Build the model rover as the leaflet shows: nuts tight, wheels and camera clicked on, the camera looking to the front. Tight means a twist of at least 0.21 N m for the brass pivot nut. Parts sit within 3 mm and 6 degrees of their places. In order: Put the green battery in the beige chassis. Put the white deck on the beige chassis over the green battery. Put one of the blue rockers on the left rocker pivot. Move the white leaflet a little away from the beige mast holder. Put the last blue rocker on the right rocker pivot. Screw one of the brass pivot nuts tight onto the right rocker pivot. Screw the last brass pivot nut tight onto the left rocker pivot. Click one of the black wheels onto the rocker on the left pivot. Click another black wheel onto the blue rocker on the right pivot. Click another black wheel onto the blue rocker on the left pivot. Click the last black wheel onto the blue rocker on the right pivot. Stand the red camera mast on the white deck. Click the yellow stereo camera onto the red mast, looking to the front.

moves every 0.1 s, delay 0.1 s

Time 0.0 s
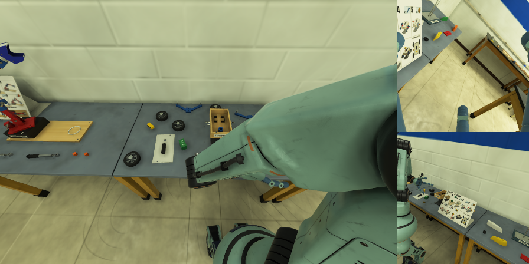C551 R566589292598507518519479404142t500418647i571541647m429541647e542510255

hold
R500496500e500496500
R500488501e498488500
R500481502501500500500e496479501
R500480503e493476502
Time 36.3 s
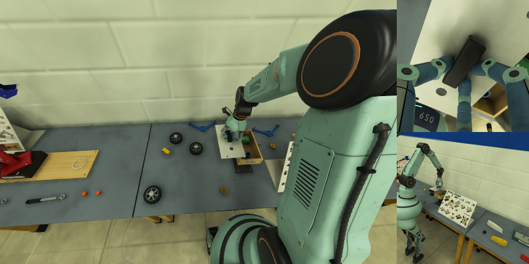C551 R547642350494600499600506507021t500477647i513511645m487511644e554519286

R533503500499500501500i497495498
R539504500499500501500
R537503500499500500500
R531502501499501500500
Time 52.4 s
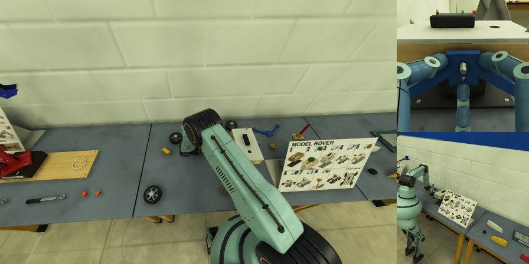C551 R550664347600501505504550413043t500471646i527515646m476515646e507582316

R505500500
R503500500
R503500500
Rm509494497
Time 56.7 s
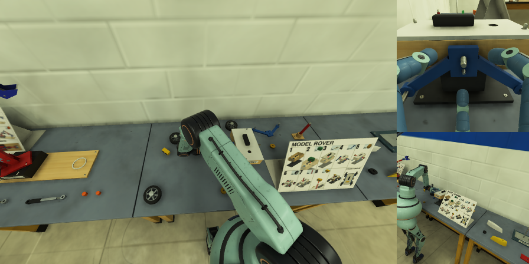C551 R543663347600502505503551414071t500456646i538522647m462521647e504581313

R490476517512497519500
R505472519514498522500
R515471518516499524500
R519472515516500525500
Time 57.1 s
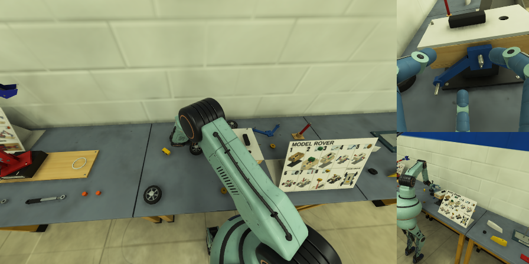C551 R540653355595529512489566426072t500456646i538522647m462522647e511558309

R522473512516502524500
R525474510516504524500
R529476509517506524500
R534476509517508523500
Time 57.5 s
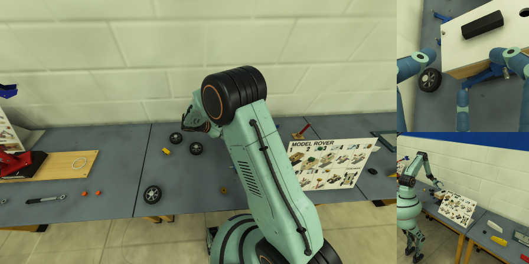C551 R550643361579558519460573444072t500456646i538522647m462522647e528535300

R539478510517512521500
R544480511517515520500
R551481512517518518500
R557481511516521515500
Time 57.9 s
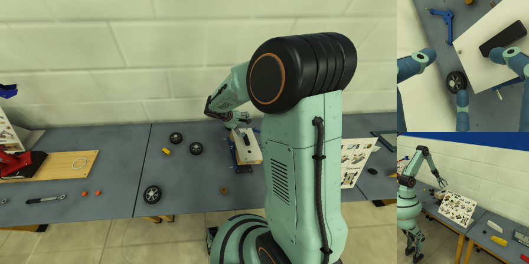C551 R567634365563575523430567474072t500456646i538522647m462522647e545523291

R562483509514523511500
R563485506511524508500
R563488501509525506500
R564489497507527504500
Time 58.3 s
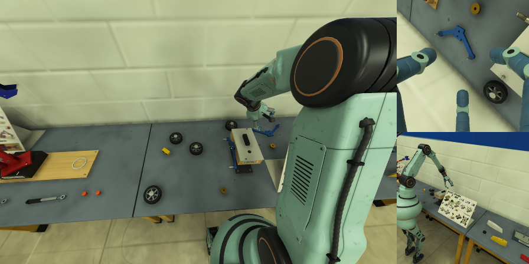C551 R593627368557580517418556513072t500456646i538522647m462522647e557522290

R564489492505529503500
R564490489503530503500
R561491487501531503500
R559491487499533504500
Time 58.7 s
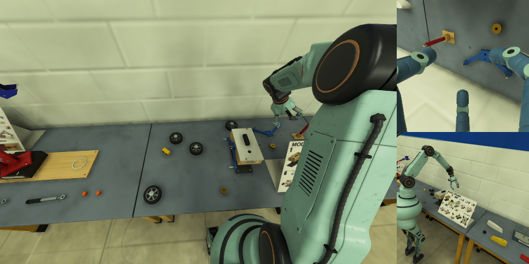C551 R618624365556583500427550547072t500456646i538522647m462522647e566524292

R554490488497533505500
R549489489496531505500
R545488489496531505500
R541488489496530506500
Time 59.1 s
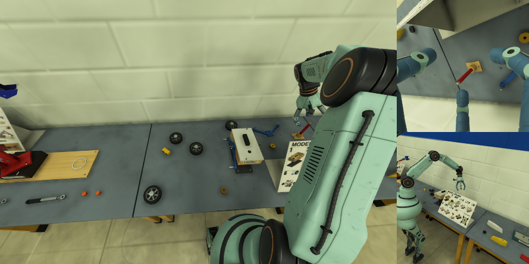C551 R641619359543586473453547575072t500456646i538522647m462522647e581535300

R535490487496528508500
R529493484497525508500
R521499480497521508500
R515506478497517507500
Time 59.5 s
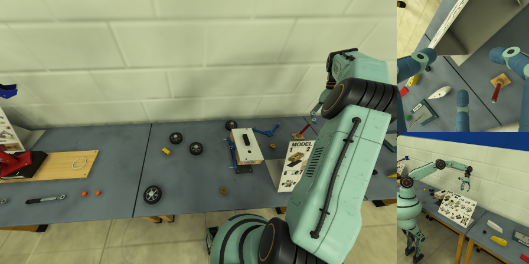C551 R657615351514588454485548587072t500456646i538522647m462522647e601557307

R508511481498511504500
R503513486499505502500
R500508492
hold
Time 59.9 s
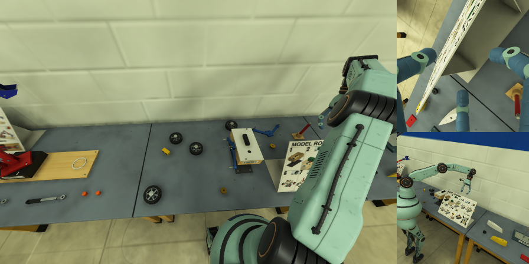C551 R660619343503587451495549587072t500456646i538522647m462522647e605558305

hold
hold
R501507493t500512500i490494500m511494500
R502515485499500500500
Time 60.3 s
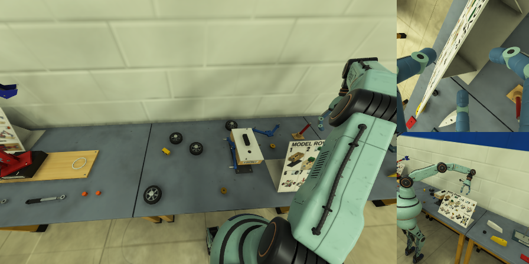C551 R660620343503587451495549587072t500456646i538522647m462522647e605556304

R503519482t500512500i489494500m511494500
R503521484t500504499i494497498m506497498
R502518488t500512496i484491494m516491493
R501514491t500503499i495497498m505497498
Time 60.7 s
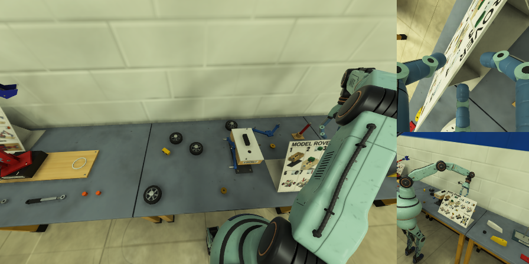C551 R661628336503587450495550586045t500469646i526515646m474515646e605552302

R500511494t500508498i490494497m510494497
R500508495t500495502i506504503m493504503
R500505498t500496502m493504503
hold
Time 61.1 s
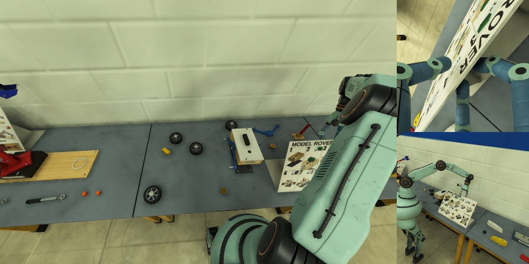C551 R661633333503587450495550586032t500474645i520512645m480511644e605552301

R500500500t500498501
hold
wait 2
Rt500505500i497498500m504498500
hold
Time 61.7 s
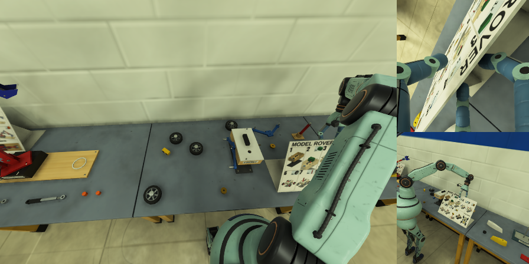C551 R661633333503587450495550587043t500470647i525515646m475515646e605552301

Rt500505500i497498500m504498500
Rt500505500i497498500m504498500
Rt500505500i497498500m504498500
Rt500505500i497498500m504498500
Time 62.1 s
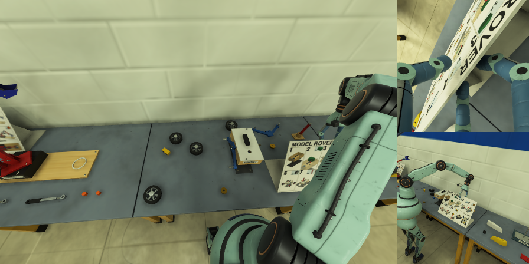C551 R661633333503587450495550587031t500477647i522513646m480512647e605552301

Rt500505500i497498500m504497500
Rt500505500i497498500m504497500
Rt500505500i497498500m504497500
Rt500505500i497498500m504498500
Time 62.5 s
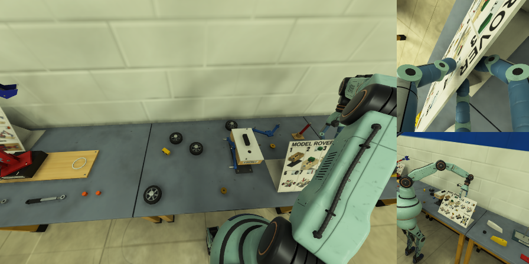C551 R661633333503587450495550587021t500484647i518511646m484509647e605552301

Rt500505500i497498500m504498500
Rt500505500i496498500m505498500
Rt500500499i501501500m505497500
Rt500499500m505497500
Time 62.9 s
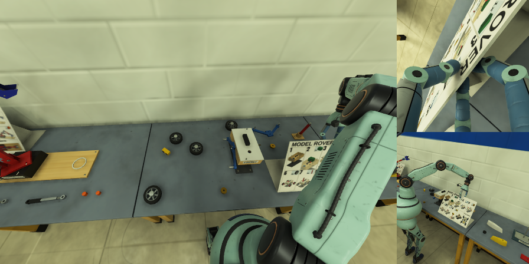C551 R661633333503587450495550587013t500488647i515509646m488507647e605552301

Rm505497500
Rm505497500
Rt500503499i497498499m503498498
Rt500509495i490494495m509494493
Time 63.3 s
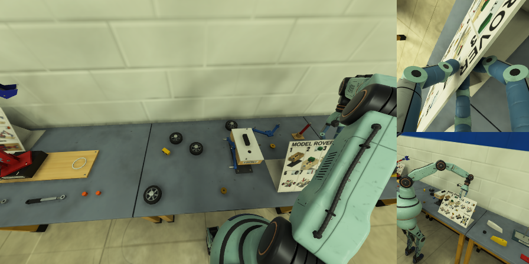C551 R661633333503587450495550587011t500486647i517510646m494504647e605552301

Rt500514492i483490491m515491488
Rt500515492i484491491m515490489
Rm513489490
hold
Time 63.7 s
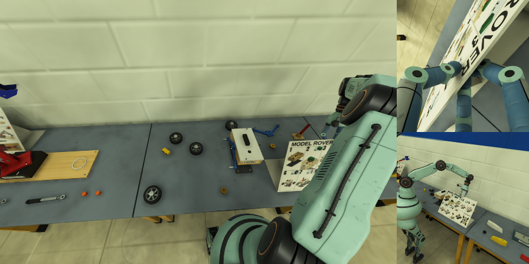C551 R661633333503587450495550586000t500490645i508505643m497504645e605552301

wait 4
R500498497501501500500
R500496494503501500500
R500495492504500500500
R500495490504500500500
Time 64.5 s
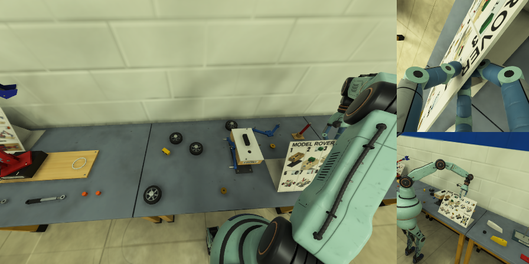C551 R661632331502588453495547588000t500490645i508505643m497504645e605548298

R501494489504500500500m512488490
R501494488505500501500
R501493484507500501500
R501491481508500500500
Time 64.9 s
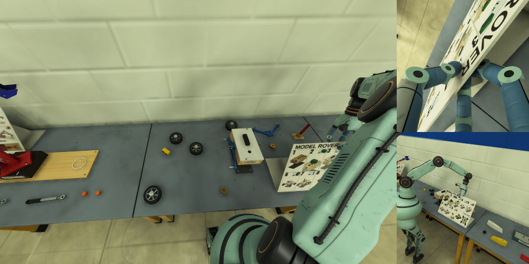C551 R661630327502591459495541591000t500490645i508505643m497504645e604543294

R500494487505500500500
R500498495
hold
hold
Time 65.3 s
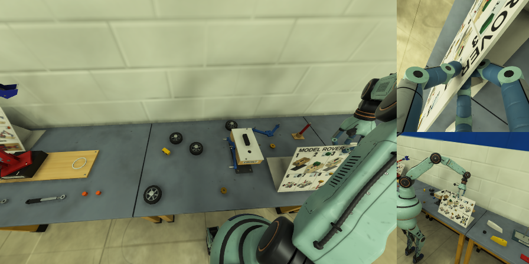C551 R662628322502594465495535593000t500490645i508505643m497504645e602536288

R501493483507500501500
R503486466513500501500
R507481456512500500500m511488491
R509483460507500500500
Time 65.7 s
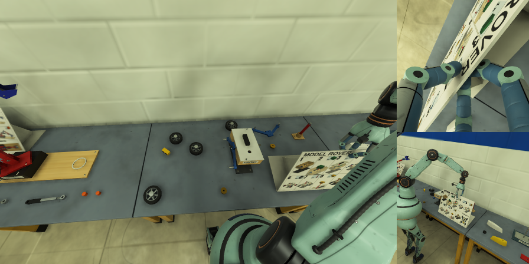C551 R663623311501597478494522597000t500490646i508505643m497504645e599526277

R507498484499500500500
R503514511492500500500
R500518528487500500500
R499514531487500499500
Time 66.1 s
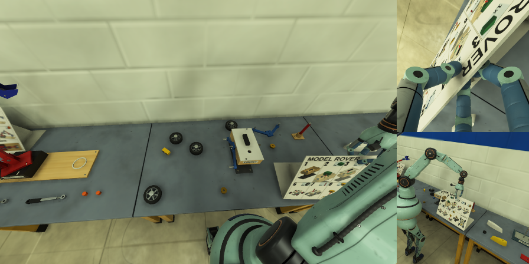C551 R665626311501595470494530595000t500490646i508505643m497504645e601530280

R498510526490500499500
R498507518492500499500
R499506512494500499500
R500505510496500500500
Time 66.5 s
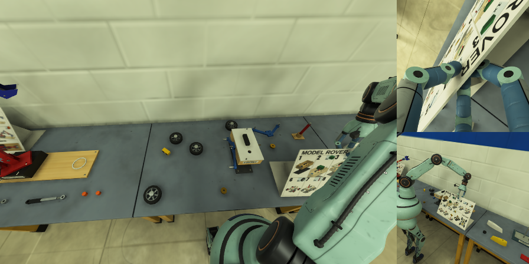C551 R664630320502590457495543590000t500490646i508505643m497504645e604539290

R500504508497500500500
R499504507497500500500
R499503507497500500500
R500503506497500500500
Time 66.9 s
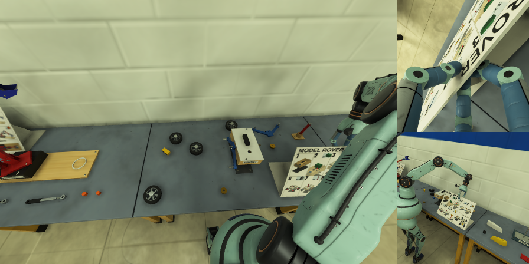C551 R664631323502589454495546588000t500490646i508505643m497504645e605543293

R500503506498500499500
R500503506498500499500
Rt500514492m510487491
hold
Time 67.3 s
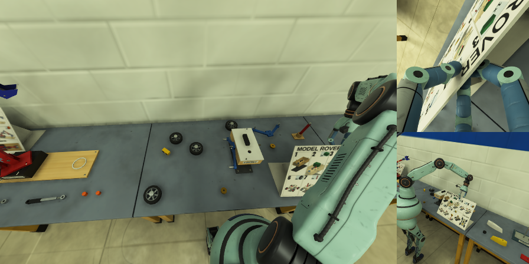C551 R664633325503587451495550587000t500490646i508505643m497504645e606547296

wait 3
Rt500507496i495497497m505493496
Rt500499500i499500500m501500500
R500499501t500498500i502501500m498501500
R500498501t500496500i503502500m496502500
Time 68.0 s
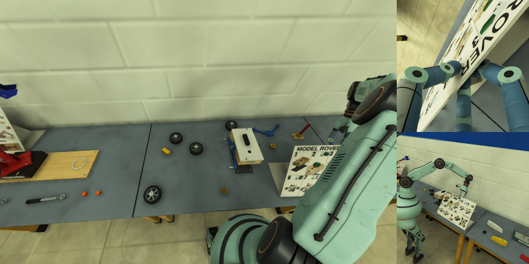C551 R664632325503587451495549587003t500488646i509506643m496505646e606547296

Rt500490500i510505501m486507500
Rt500477501i522512503m472514500
Rt500476500i526514503m465518498
Rt500483500i518510502m479511500
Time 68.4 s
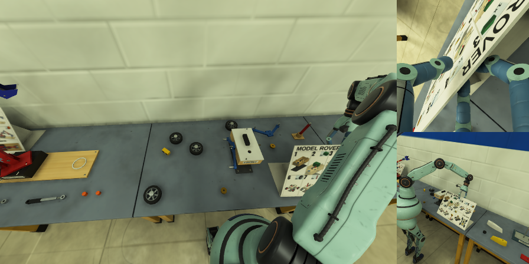C551 R664632325503587451495549587047t500468647i527516646m472516646e606547296

Ri507504501m493504501
R500498502
R499488507
R499477513
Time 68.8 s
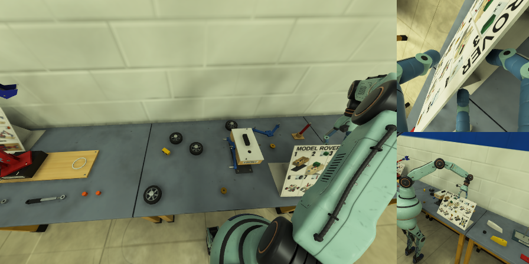C551 R664630327503587451495549587064t500461646i534520647m465521647e606547297

R499467520
R496466524500499501500
R488481527501495502500
R480500527503491502500
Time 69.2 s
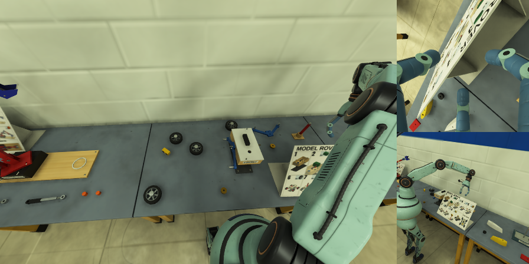C551 R662618337503587452492548587063t500461646i534520647m465520647e604550300

R477512524504490502500
R478516518504491502500
R483514514503493502500
R487508511502494502500
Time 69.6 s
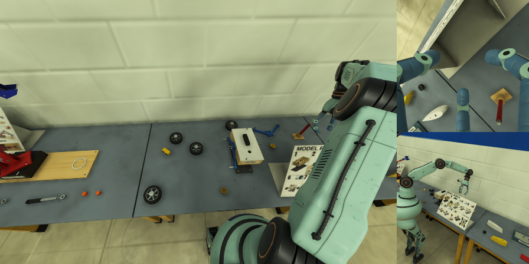C551 R653624345507590457479544587063t500461646i534520647m465520647e599548303

R493504506
hold
hold
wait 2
B500499500
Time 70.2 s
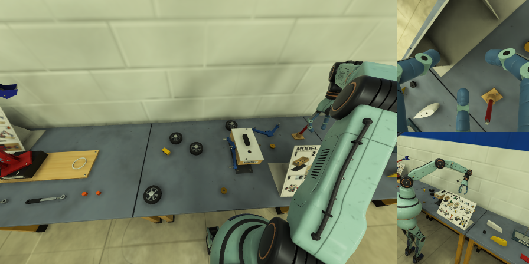C551 R651625347507590458476543587063t500461646i534520647m465520647e598548303

B500497500
B500495500
B500491500
B500487500
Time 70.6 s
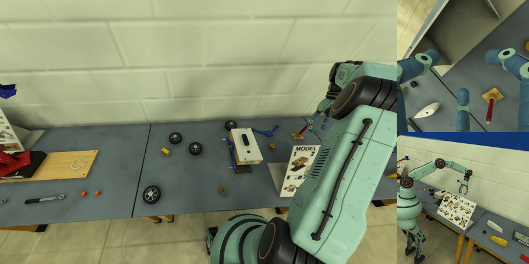C551 R651624347507590458476543587063t500461646i534520647m465520647e598548303

B500483500
B500480500
B501477500
B501475500
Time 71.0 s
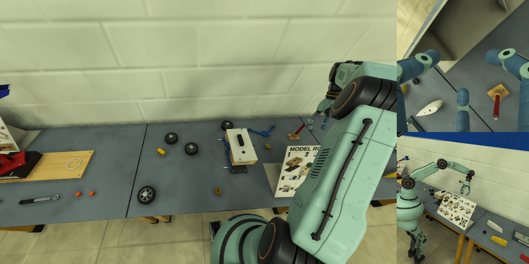C551 R651625347507590458476543587063t500461646i534520647m465520647e597548303

B501472500
B501469500
B501467500
B501466500
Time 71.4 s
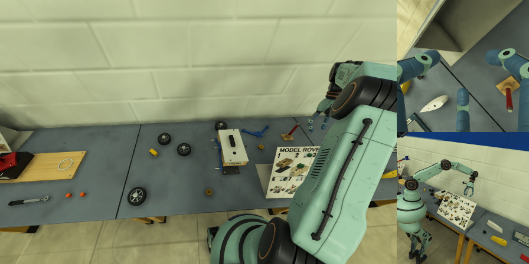C551 R651625347507590458476543587063t500461646i534520647m465520647e598548303

B501464500
B501463500
B501462500
B501461500
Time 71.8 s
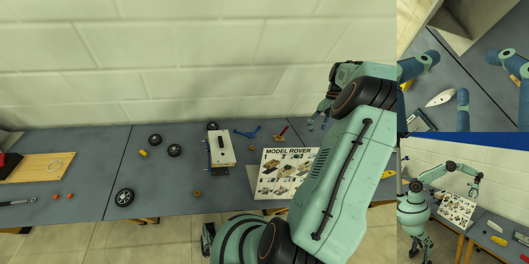C551 R651625347507590458476543587063t500461646i534520647m465520647e598548303

B501461500
B501461500
R499500500 B501462500
B501463500
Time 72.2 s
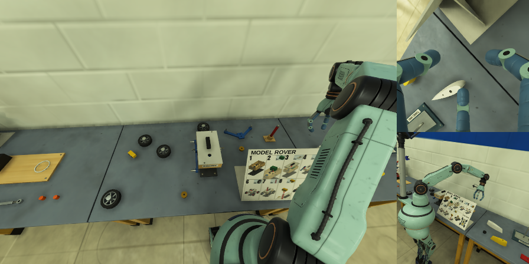C551 R651625347507590458476543587063t500461646i534520647m465520647e598548303

B501464500
B501465500
B501467500
B501469500
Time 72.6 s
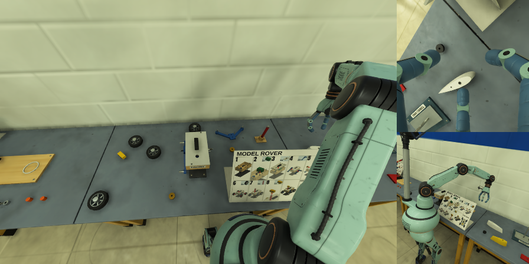C551 R651625347507590458476543587063t500461646i534520647m465520647e598548303

B500472500
B500475499
B501478499
B501481500
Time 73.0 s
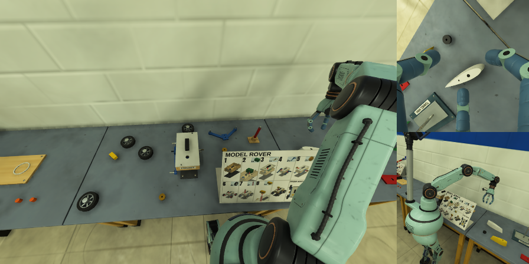C551 R651625347507590458476543587063t500461646i534520647m465520647e598548304

B500484501
B500487500
B500491500
B500495500
